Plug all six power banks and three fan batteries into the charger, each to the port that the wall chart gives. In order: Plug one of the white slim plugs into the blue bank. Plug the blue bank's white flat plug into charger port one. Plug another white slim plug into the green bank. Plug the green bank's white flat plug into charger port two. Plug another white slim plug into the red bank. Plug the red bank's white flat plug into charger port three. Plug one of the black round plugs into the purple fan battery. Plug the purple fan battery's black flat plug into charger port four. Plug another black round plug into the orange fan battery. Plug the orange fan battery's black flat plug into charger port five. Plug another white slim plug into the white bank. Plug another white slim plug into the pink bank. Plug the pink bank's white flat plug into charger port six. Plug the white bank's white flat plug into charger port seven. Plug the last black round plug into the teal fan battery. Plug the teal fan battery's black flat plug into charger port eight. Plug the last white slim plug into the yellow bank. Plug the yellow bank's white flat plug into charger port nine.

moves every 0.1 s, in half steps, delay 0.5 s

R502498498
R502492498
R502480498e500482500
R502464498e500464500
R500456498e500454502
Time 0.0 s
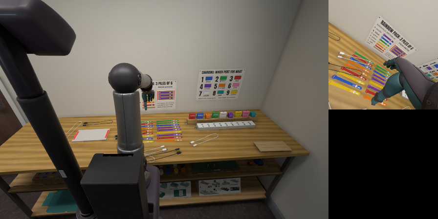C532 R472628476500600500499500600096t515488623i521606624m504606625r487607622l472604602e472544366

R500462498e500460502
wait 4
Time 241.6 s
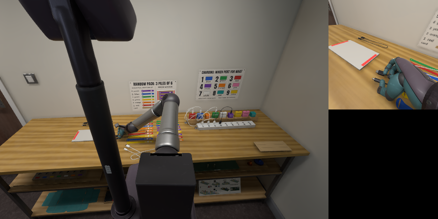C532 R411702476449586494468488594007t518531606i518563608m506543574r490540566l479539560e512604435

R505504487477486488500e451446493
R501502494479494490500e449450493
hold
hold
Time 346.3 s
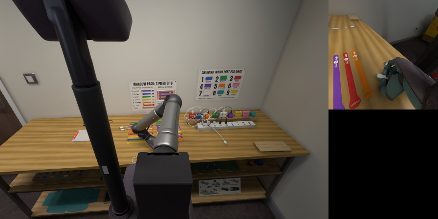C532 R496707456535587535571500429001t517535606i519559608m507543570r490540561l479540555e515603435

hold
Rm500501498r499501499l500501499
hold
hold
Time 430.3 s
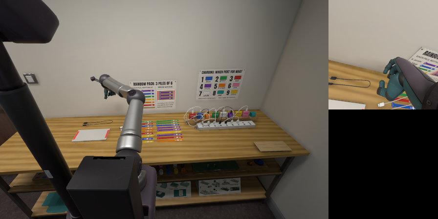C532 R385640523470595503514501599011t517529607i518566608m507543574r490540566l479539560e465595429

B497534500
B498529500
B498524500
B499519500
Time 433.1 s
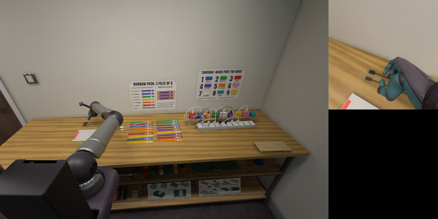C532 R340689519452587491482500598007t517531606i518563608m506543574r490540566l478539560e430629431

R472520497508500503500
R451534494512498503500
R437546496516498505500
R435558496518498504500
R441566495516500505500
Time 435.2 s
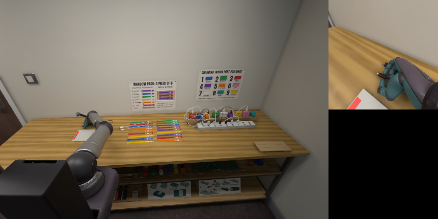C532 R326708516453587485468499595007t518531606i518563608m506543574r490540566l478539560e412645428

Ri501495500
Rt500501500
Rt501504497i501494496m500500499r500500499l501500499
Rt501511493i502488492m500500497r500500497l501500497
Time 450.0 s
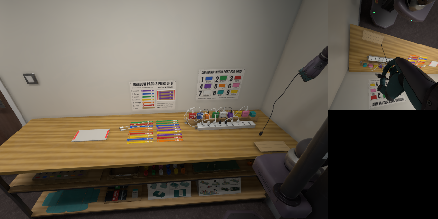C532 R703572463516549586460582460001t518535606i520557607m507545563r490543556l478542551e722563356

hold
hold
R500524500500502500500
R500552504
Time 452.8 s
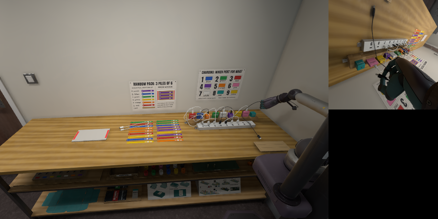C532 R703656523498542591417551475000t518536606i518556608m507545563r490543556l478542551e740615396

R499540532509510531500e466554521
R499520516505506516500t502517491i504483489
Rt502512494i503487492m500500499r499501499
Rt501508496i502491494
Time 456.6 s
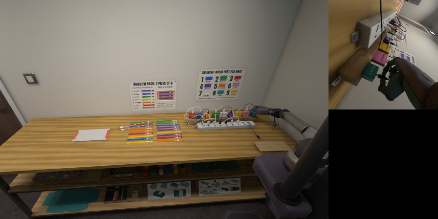C532 R703681542492528596400499492000t517536606i519556608m507545563r490543556l478542550e728654409

Re504488502
Re506480503
R498502498
R500506498500500504500
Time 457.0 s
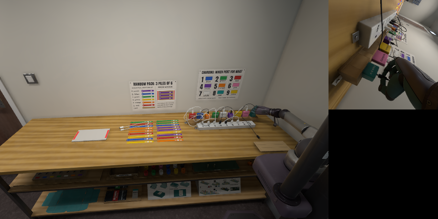C532 R703681542492528596400499493000t517536606i519556608m507545563r490543555l478542550e728654409

R500510498499500508500
R500516498499500510500
R500518498499500510500
R498522498
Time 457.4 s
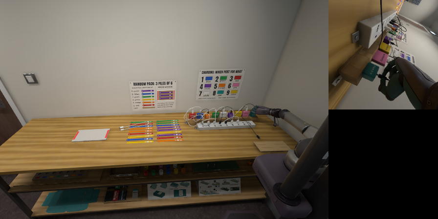C532 R703681542493528596400499493000t517536606i519556608m507545563r490543555l478542550e728653409

R498522498e494508504
R498526500500500502500e497500506
R498526500
R498520498
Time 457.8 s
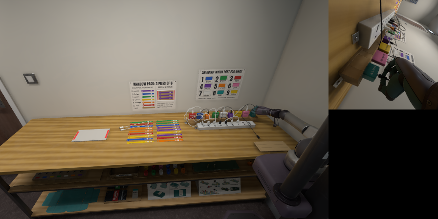C532 R704681542491528596400495493000t517536606i518556608m507545563r490543555l478542550e728652409

R498518498500500498500
R498508498499500492500
R498500498499500490500e504498496
hold
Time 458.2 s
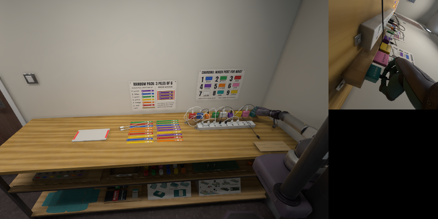C532 R704683542491527596401492493000t515536606i518557608m507545563r490543555l478542550e727653410

R498500498501500494500
hold
hold
R500502496
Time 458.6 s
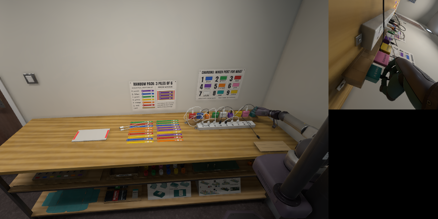C532 R703683542491528596400494493000t514537606i518557608m507545563r490543555l478542550e728652410

R500502496500500500500
hold
hold
R498498498
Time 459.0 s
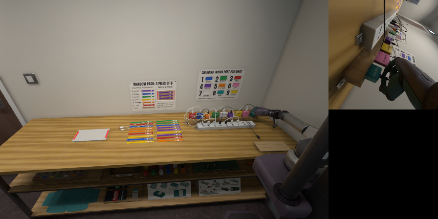C532 R703683542492528596400497493000t515536606i518556608m507545563r490543555l478542550e728652410

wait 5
Rt504518489
hold
Rt503516491i503484490
Rt501507496i501493496
Rt500499500i500501500
Rt500497501i499503500
Rt500495501i499505500
Rt501490500i499512499m500499504r500498504l500499503
Rt501490501i499510499m500498507
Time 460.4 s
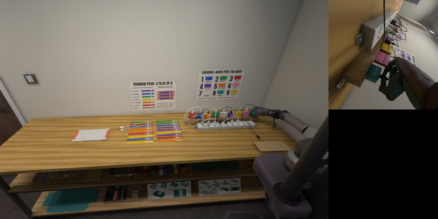C532 R703683542492528596400497493000t516536606i519556608m507545563r490543555l478542550e728652409

Rt501496500m500498507r500498507l501498506
R498496498t501500500m500500506r500500504l501499503
Ri500502500m500500505r500500504
Rl500500502
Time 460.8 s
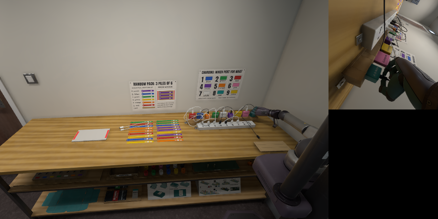C532 R703683542492528596400497493004t515533607i518559608m507545563r490543555l478542550e728652409

R499496490r500500502
R500494478i499502501r500500502
R501484460494500499500l500500502e523500464
R499472446484500499500i500500501r500499501e534484453
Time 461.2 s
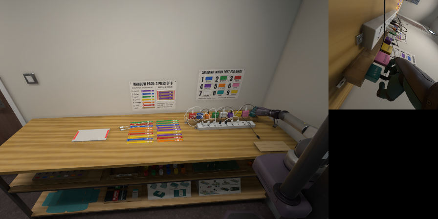C532 R704683542492528596400497493015t516525607i517568607m507543571r490541562l478540556e728652409

R498454430466502497500i500498500l501500501e546450448
R495444418450504496500e550414456
R493442416437504495500e544378472
R491446422429506496500
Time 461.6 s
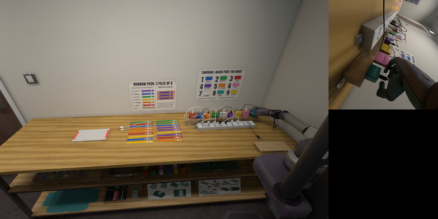C532 R704683541492528596400497493015t517526607i517569607m507543574r490541565l478540558e729652408

R490454431425506496500
R491458437425506496500
R489464441425506496500
R491472443426506498500
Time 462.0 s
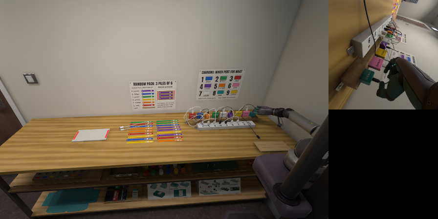C532 R703678531493542591400497494015t517526607i517568608m507543574r490540566l479540559e736646400

R489486443426506498500e464436553
R489500445426506498500e463468555
R489516445426506498500e461490560
R489530445426506500500e457502564
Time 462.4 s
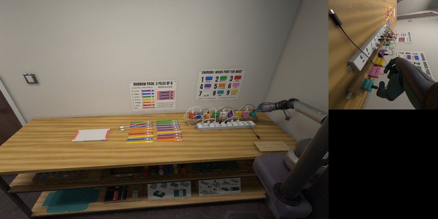C532 R702671519496573568400497497015t517526607i517568608m507543574r490540566l479540559e739624400

R489542445426506500500
R489548445426506502500
R491552445426506502500
R491554445426506502500
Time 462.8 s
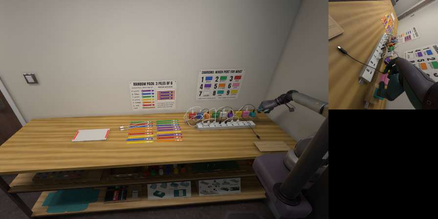C532 R701670509499594534400498501015t517526607i517568608m507543574r490540566l479540559e734611407

R492550451434506504500
R492544456444506503500
R493528470462504501500
R496516482
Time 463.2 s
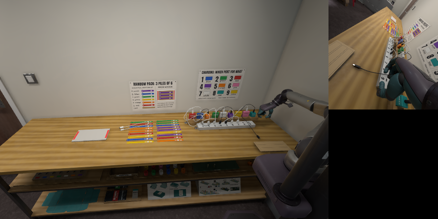C532 R699676499499600494400499505015t517526607i517568608m507543574r490540566l479540559e728612417

hold
hold
hold
R489512489500494500500t500501500i500498500
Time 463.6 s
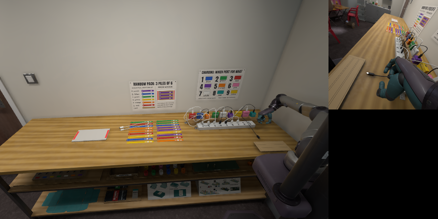C532 R698684490496591458400499509015t517526607i517568608m507543574r490540566l479540559e720620426

R480528480500488500500t501503499i501496499
R467548465500480500500t501500500i500499500
R458564457500474500500t501500500
R454576454500472500500
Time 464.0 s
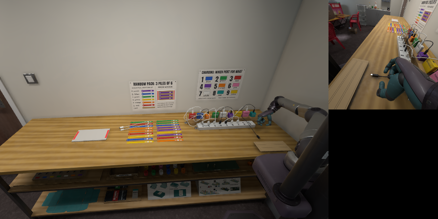C532 R698686487495587450401500510015t517526607i517568608m507543574r490540566l479540559e718623428

R456582456500474500500
R467576467500480500500
R480564478
R489544489
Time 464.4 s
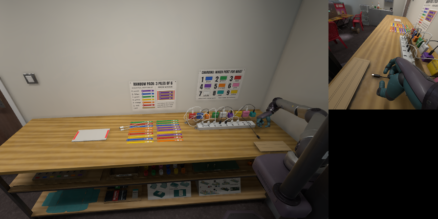C532 R696690485498587450400500505012t517528606i518565607m507543574r490540566l479540559e718624428

hold
R498508496
hold
hold
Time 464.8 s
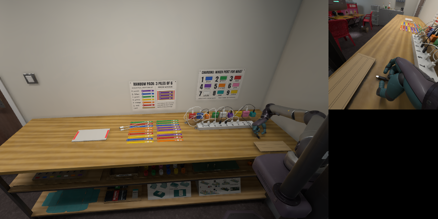C532 R689702478505586450400500491013t518527606i517567608m507543574r490540566l479540559e718628428

Rm499501501
hold
hold
Rt500505500i501495500
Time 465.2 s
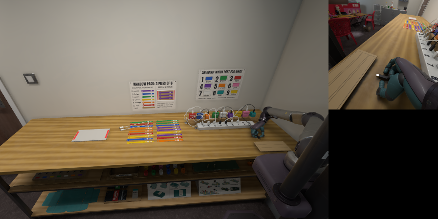C532 R688707477506586450401500488013t518527606i517567608m507543574r490540566l479540559e717631428

hold
Ri501495500
Ri500495500
Ri500495500
Rt499502500i500495500
Rt500503500i501494500
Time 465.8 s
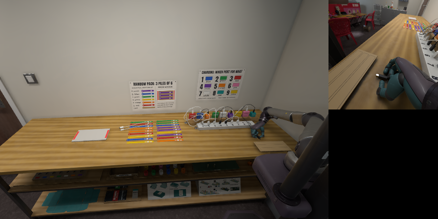C532 R688708477506586450401500488010t518529607i518565608m506544574r490540566l479540559e718631428

Rt500504500i501494500
Rt500504500i501494499
Rt500501499i500497498
Rt501504497i501495496m501500498r500500498l500500499
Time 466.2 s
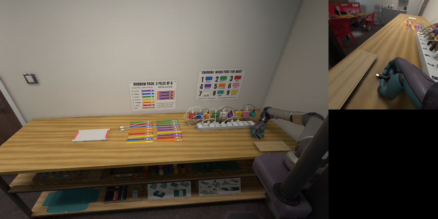C532 R688708477506586450401500488004t518532606i518559608m506544574r490540566l479540559e718631428

Rt501507496i501492495m501500497r500500497l500500497
Rm500500497
Rm500500497r500500497l501500498
R500492496m500500497r500500497l501501498
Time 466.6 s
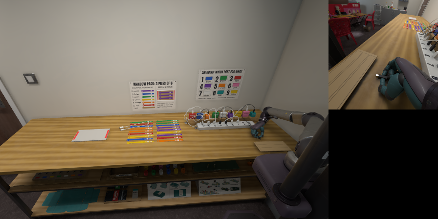C532 R688708477506586450401500488000t517535607i519555609m506544574r490540566l479540559e718631428

R501480492500500502500m500500497l501501498
R504468482501502506500m500500497r500500497l500500498
R511458465499506510500m500500497l500500498
R518456448499508516500
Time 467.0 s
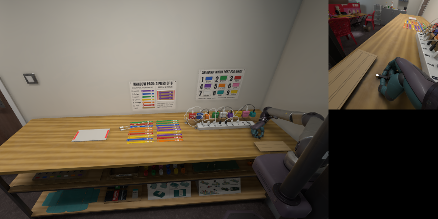C532 R688708477506586450401500488000t518534606i519554608m506544571r490540563l479540557e718631428

R522466434498512520500m500500497r500501498l500501498
R524480424498514524500
R525492418498514524500
R527500415500514524500m500501498r500501499l500501499
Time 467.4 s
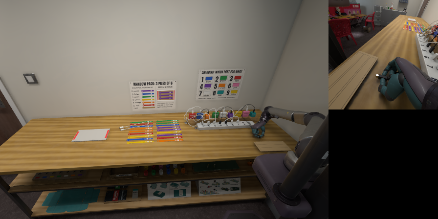C532 R688705476505587450401499489000t518534606i519554608m507544567r490540560l479540554e719630427

R527506415500516526500
R525508420500516524500
R520510430500512522500r499501499
R515506444499510516500
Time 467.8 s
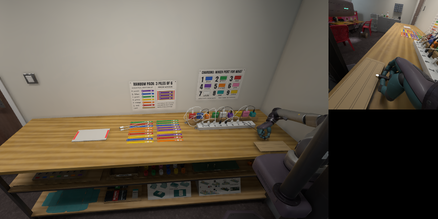C532 R692700466492586450401488495000t518534606i519554608m507544564r490541558l478541552e729627417

R509504465
hold
R501500492
hold
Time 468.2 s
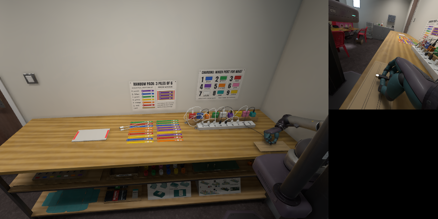C532 R695701453477584451403475503000t518534606i519554608m507545563r490542557l478542551e738630402

hold
hold
Rt500505498i501495497
Rt500501500i500499500
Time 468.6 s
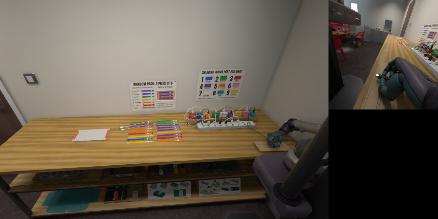C532 R697702447470582452405469506000t518534606i519554608m507545563r489542556l478542551e741632395

Rt500498500i500502500
Rt500496501i499504500
Rt500493500i499509499m500500501r500500501l500500501
Rt500490499i499513499m500499505r500500503l501498503
Rt500495499i499510499m500498507r500499503l501497504
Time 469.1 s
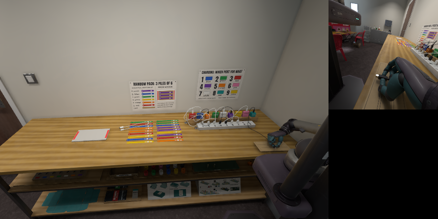C532 R697702447470582452405469506000t517534606i519554608m507545563r489542556l478542551e741632394

Rt500499500m500498508r500498506l500499504
Ri500501500m500500506l500500503
R502500498m500500504r500500504l500500503
R504494500r500500502
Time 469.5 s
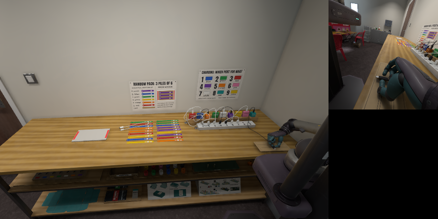C532 R697702447470582452405469506009t517529607i518561608m507545563r490542557l478542552e741632394

R503482506500500496500r500500502l500500502
R501464516499500490500m500500501r500500502l501500501
R499446530500500482500l501500501e495456516
R496434543500500474500
